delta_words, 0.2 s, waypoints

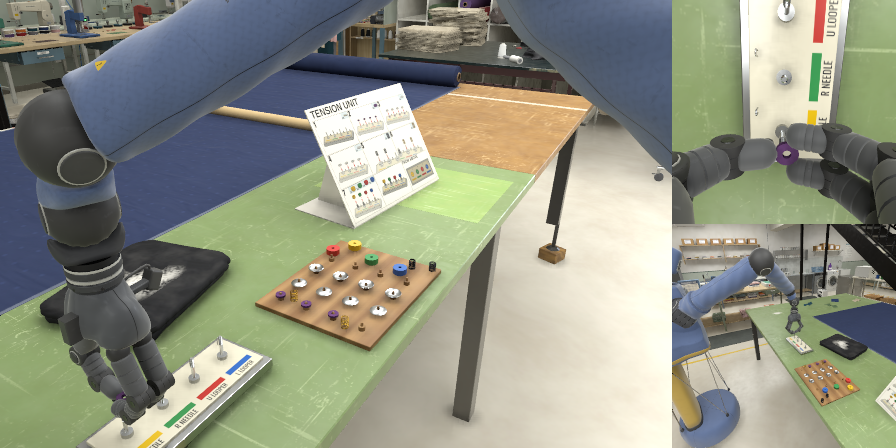R -265 495 522, 1 100 0, 84 0 -54, 6, tips 0 -17 158, 15 11 160, -15 13 160. Base. Camera 1422, 0 43 90, 100 0 0

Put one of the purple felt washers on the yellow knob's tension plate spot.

R left 4 down 2 near 3 ccw 1 close 6t500503499i500497499m500498499 B500500500
